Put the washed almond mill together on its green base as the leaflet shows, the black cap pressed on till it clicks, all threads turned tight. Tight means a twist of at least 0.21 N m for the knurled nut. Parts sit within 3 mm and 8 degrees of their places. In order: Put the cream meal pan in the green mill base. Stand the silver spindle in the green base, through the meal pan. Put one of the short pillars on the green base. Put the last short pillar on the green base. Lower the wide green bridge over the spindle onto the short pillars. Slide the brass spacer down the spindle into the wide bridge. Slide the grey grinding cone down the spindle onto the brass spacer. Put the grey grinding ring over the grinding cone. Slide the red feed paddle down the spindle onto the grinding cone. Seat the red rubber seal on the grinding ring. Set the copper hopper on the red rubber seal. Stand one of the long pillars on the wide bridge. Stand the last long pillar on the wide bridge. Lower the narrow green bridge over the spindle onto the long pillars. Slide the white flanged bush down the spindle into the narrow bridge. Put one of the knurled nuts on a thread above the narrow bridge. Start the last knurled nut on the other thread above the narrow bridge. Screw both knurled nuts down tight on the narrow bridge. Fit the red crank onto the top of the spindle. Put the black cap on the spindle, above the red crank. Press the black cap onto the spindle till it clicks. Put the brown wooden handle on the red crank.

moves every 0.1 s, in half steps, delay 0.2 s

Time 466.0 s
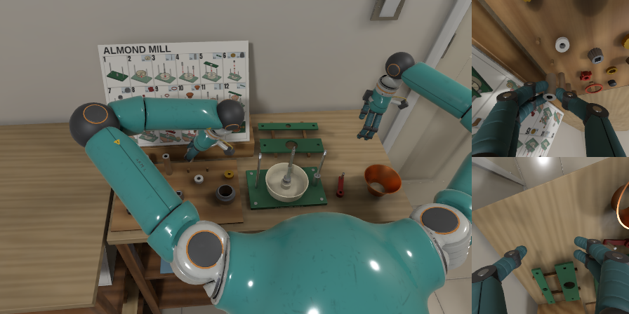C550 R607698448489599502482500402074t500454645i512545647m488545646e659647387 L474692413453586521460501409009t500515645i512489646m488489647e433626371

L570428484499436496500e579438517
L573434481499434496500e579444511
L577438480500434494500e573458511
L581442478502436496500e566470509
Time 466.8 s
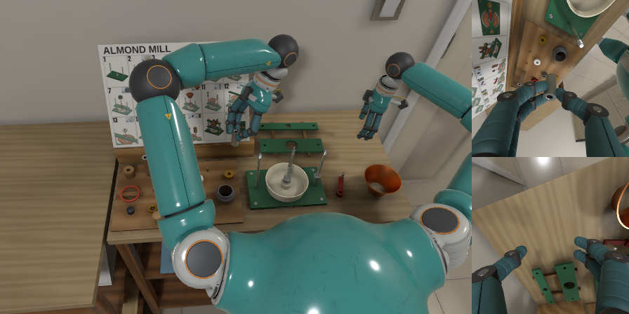C550 R607698448489599502482500402074t500454645i512545647m488545646e659647387 L507663404461589477551500414009t500515645i512489646m488489646e465605379

L553512486501476499500t500488495m500511495
L530530491501484499500
L511532498
L501524501
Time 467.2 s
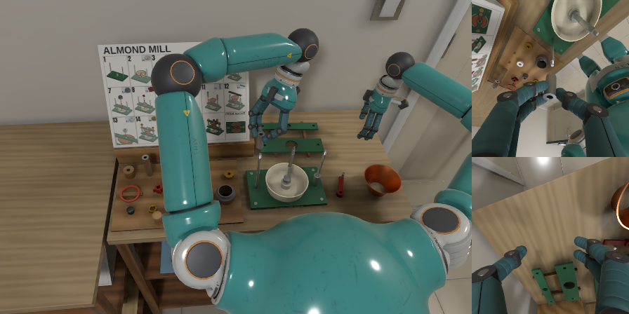C550 R607698448489599502482500402074t500454645i512545647m488545646e659646387 L521663400468590469569500428009t500515645i512489646m488489646e475603380

L500512500
hold
hold
hold
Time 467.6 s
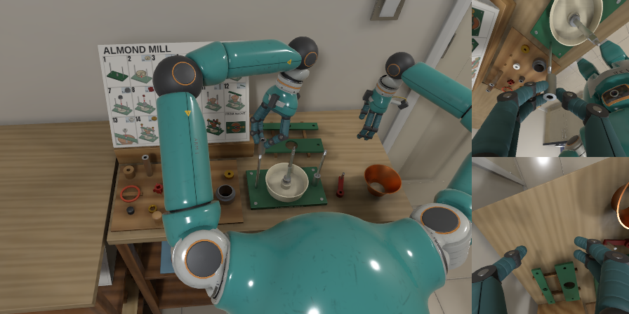C550 R607698448489599502482500402074t500454645i512545647m488545646e659646387 L522667400469590468571499429009t500515645i512489646m488489646e475605382

L497502500504500499500
L497508500507500499500
L496512501507500499500
L499516501507500499500
L499524501506500500500
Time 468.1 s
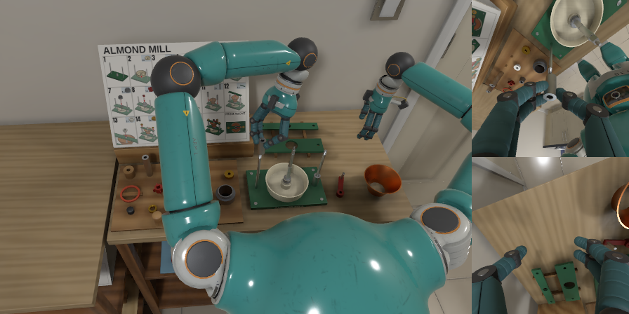C550 R607698448489599502482500402074t500454645i512545647m488545646e659646387 L521668400470591471571501429009t500515645i512489646m488489646e474605381

L500532500
L500536500e503508506
L500540500
L499550501
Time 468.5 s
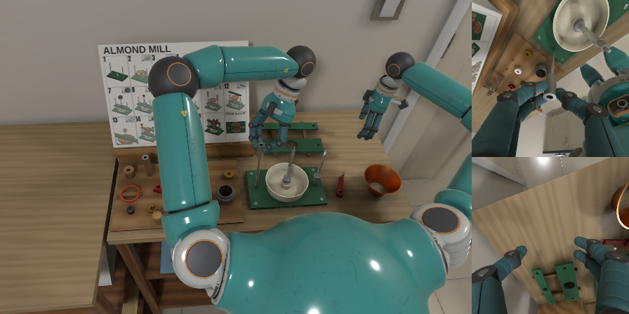C550 R607698448489599502482500402074t500454645i512545647m488545646e659646387 L521673400470592474571503429009t500515645i512489646m488489646e473606382

L499564501
L500570503
L500570503e508526517
L500572503t500487494m500511495
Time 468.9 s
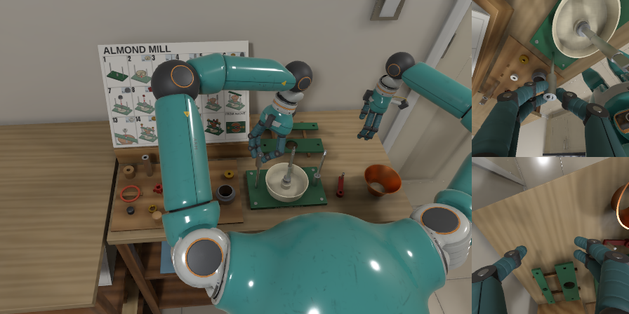C550 R607698448489599502482500402074t500454645i512545647m488545646e659646387 L521684400470592474571503429009t500515645i512489646m488489646e473610385

L500570503t500485494i500510496m500513495
L500566503t500483492i500511495m500514494
L500560503t500485494i500510496m500513495
L500546503t500483492i500511495m500514494
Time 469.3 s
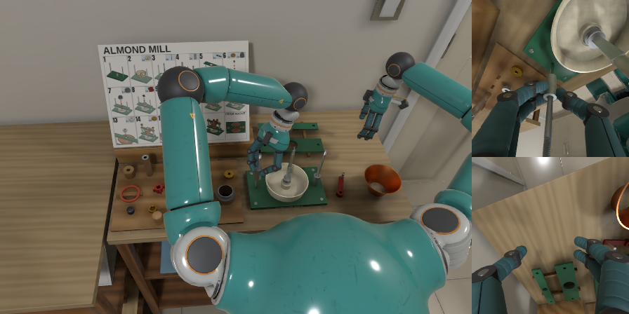C550 R607698448489599502482500402074t500454645i512545647m488545646e659646387 L521699400470592474571503429009t500515645i512489646m488489646e475617389

L500532503t500482492i500512495m500515494e507508504
L500516503e507502502
hold
hold
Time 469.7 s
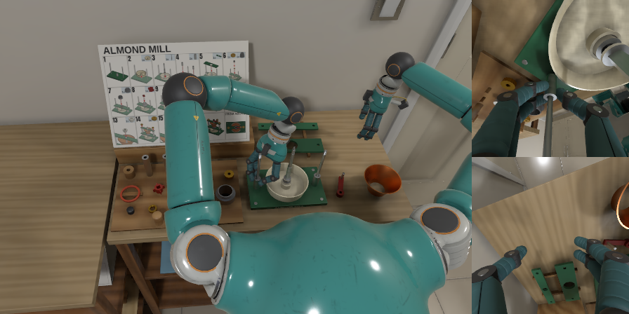C550 R607698448489599502482500402074t500454645i512545647m488545646e659646387 L521710400470592474571503429009t500515645i512490646m488490646e476622392

Lt500486494i500509496m500511495
Lt500495499i500503499m500504499
Lt500501500i500499500m500499500
Lt500502500i500498500m500498500
Lt500503500i500496500m500497500
Lt500503499i500495500m500496499
